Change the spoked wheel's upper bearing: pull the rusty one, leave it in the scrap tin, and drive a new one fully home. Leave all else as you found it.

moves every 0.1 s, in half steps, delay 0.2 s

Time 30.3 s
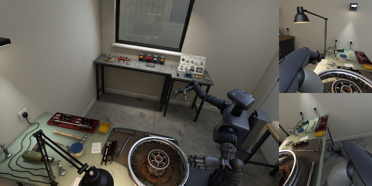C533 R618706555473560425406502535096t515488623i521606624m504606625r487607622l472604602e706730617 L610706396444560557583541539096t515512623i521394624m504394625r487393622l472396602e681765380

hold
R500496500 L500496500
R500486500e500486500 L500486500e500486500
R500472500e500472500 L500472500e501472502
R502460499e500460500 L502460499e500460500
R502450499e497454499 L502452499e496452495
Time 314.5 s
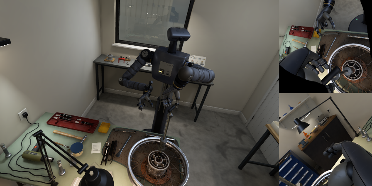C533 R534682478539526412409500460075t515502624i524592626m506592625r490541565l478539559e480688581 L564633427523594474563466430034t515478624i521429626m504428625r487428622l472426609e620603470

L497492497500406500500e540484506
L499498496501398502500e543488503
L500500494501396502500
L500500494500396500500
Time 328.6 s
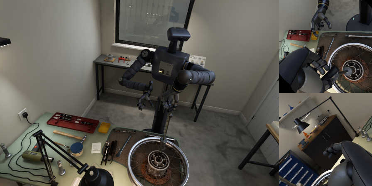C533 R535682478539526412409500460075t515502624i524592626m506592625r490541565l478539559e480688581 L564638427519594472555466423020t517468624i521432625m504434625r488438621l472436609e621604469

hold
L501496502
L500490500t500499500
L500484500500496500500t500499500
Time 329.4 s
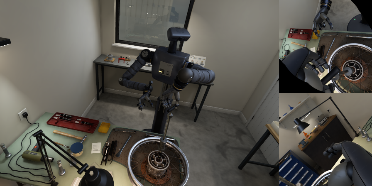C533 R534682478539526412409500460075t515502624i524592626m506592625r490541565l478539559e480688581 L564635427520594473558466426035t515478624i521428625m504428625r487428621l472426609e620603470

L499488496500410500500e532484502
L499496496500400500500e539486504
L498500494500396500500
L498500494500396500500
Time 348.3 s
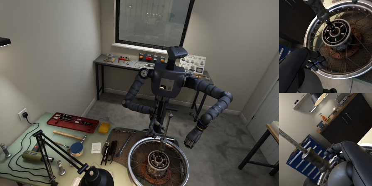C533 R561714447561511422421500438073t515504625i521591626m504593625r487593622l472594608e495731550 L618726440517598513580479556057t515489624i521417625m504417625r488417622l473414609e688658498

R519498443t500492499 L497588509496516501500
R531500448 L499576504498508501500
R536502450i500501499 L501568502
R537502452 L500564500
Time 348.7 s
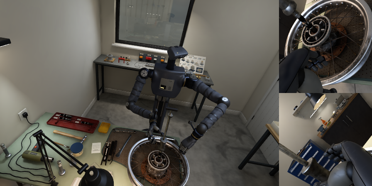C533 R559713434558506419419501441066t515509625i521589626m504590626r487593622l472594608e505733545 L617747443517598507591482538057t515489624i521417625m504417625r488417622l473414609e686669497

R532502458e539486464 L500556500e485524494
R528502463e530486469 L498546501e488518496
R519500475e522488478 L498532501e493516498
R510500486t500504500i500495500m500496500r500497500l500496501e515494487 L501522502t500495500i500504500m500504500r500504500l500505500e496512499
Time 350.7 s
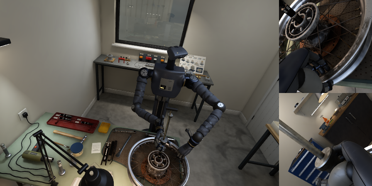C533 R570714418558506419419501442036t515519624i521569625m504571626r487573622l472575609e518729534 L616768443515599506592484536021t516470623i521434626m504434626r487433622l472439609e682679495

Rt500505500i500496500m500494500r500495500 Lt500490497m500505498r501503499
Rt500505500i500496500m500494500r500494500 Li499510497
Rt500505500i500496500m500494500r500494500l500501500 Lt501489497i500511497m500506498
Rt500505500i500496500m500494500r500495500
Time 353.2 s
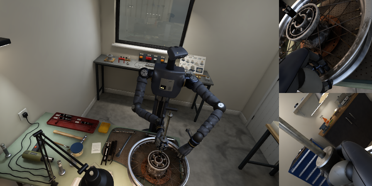C533 R571707417558505418418501442000t516545620i520554623m505543622r488550620l472577609e517727531 L616768443514599505592486536017t516467623i521435625m504434625r488433622l472439609e683680496

R499436504e494466477
R501686497t506535477l500497500e491590568 Lt503468484i499524490m500514494
R500752500e497610594
R501688502e506570570 Lt503466483i499525489
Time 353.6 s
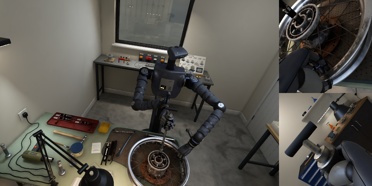C533 R570665417557504418418501443000t517546620i520554623m505543622r488549620l473575609e516710517 L616768443513599505592486536017t516467623i522435625m504434625r488433621l472439609e683680496

R499524504l500498500e495508510 Lm501515494
R496362506e482450453 Lt504464482i500525490m501515493
R492232507e485388404 Lt503463480
R493218511l500497500e498364398
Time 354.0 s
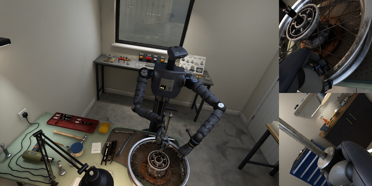C533 R571703417557504418418502443000t516546620i520554623m505543621r488549620l473573609e517726530 L616768442513599505592486536017t517467623i524436625m504434625r488434621l472439609e683680496

R498432507e494468477 Lt505462480i501526489m501517493
R499684498e489590569
R499752498e495608592
R501688502e504570568
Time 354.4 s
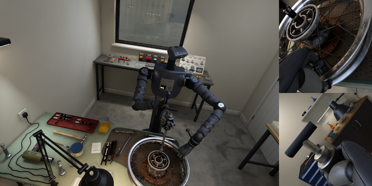C533 R570665417557503418418502443000t517546620i520554623m505542621r488549620l473571609e517710517 L616768443513599504592487536016t515466622i517437624m504434625r487434621l472439609e683680496

R497522505l499498500e493508511
R494360506e482450453
R492230507e485390404
R493222511l500497500e496364398
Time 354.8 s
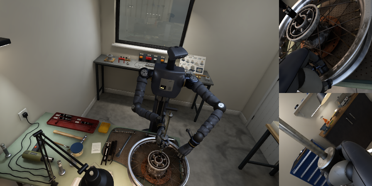C533 R571703417557504418418503443000t517546620i520554623m505542621r488549620l473571609e517726530 L616768443512599505592487536016t515467622i518437624m505434625r487434621l472439609e683680496

R496434508e492466477
R500684500e489588569
R500752500e497608592
R499688503e504572570
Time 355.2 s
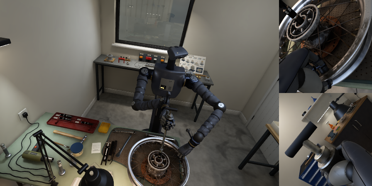C533 R570665417557503418418502443000t517546620i520554623m505542621r488549619l473569609e517710517 L616768443512599504592487536016t515466622i518437624m505434625r487434621l472439609e683680496

R497522505e495510510
R494360506e482450453
R490230509e485388404
R493222511e496364398
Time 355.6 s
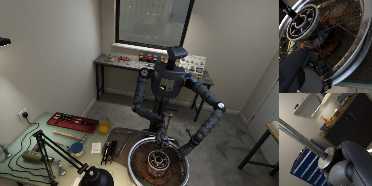C533 R571703417557504418418503443000t517546620i520554623m505542621r488549619l473569609e518726530 L616768443512599504592487536016t515467622i518437624m505434625r487434621l472439609e683680496

R498434507e492468477 Lt505463480i502527489m500517492r500505499
R500684500e489590569
R498750501l499497500e495608592
R499686503e504570568 Li499526489
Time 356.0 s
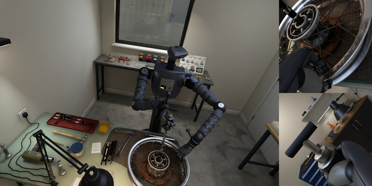C533 R570662417557504418418503443000t517546620i519554623m505542621r488549619l473569609e517710517 L616768443512599504592487536016t515466622i518437624m505434625r487434621l472439609e683680496

R497522505e495508510
R494360508e482450453 Lt503462480i497525490
R490228509e485388404 Li490522491
R491220511e498364398
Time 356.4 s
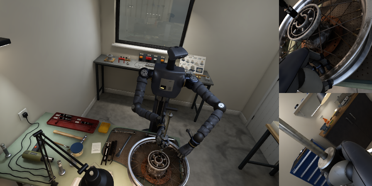C533 R571703417558504418418503443000t517546620i520554623m505541621r488549619l473568609e518726530 L616768442512599504592487537017t517468623i530436625m505435625r487434621l472439609e683680496

R496432508l500497500e494468477 Li488523490
R500684500e489590569 Li494526489m500517492r501506499
R498752501e495608592
R499686503e504570570 Lt507463481i496526489
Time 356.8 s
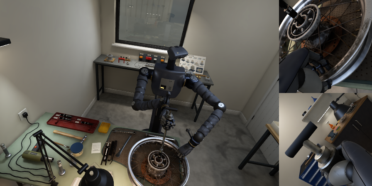C533 R570665417558503418418502443000t517546620i520554623m505541620r488548619l473567609e517710517 L616768443512599504592487537017t514467622i523436625m505434625r487433621l472439609e683680496

R497520505e495508510
R494358508e482450453
R490230509e485390404
R491220511e498364398
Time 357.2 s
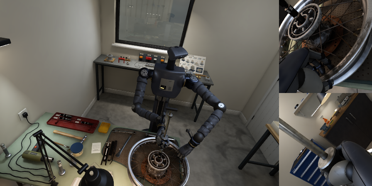C533 R571703417558504418418503443000t517546620i520554623m505541620r488548619l473567609e518726530 L616768442512599504592487538017t517468623i531437625m505435624r488434622l472439609e683680496

R497432509e492466477 Lt504461480i489527488
R500686500e489590569
R497772499e499616599
R498738501e513584584 Li499526488r501507498
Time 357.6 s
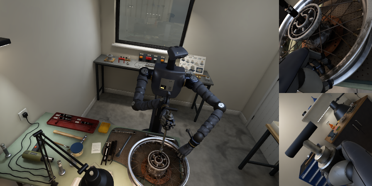C533 R570665417558503418418502442000t517546620i520554623m505541620r488548619l474567609e517710517 L616768442512599504592487537017t517467623i529436625m505435625r488434622l472439609e683680496

R499634504e511540545
R498538507501498504500
R496508506
hold
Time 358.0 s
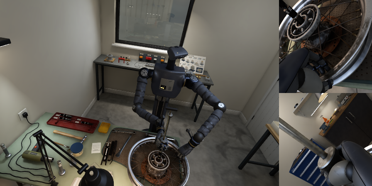C533 R571713417558503418418501442000t517546620i520554623m505541620r488548619l474567609e519729533 L616768442512599504592487536017t518467623i524437625m505435625r488434622l472439609e683680496

R493488504
R492390507500502500500e484472470
R489272510e477430430 Li494527488r500505499
R490190514e484378394
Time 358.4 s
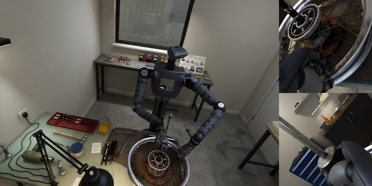C533 R571713417559505419419501441000t518546620i520554623m505541620r488548619l474567609e519728533 L616768442512599504592487537017t518467623i526437625m505435624r488434622l472439609e683680496

R490202516e500354392
R495408510e496456470
R499646504e487582561
R499740504e490608592
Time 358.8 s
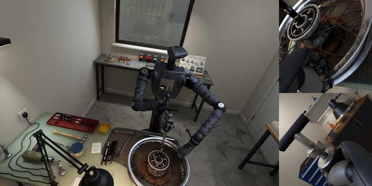C533 R570661417558506418418504443000t517546620i519554623m505540620r488548619l473567609e517707515 L616768443512599504592487537016t518467623i522437625m504435624r488434622l472439609e683680496

R499724503e504588583 Lt503463481r500506498
R496562506e496524527
R493380511e483458461 L506502504
R490238514e482396409
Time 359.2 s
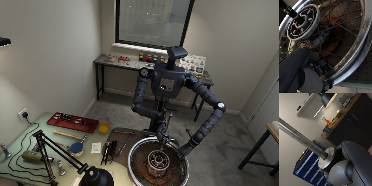C533 R571702417558504419419502442000t517546620i520554623m505540620r488548619l474567609e518726530 L616768443512599504592487536016t517467623i522437625m504435624r488434622l472439609e683680496

R490196514e497354389
R496360512e496430449
R497620505e486562547
R497486503504500501500e502486493 L499494504500500500500
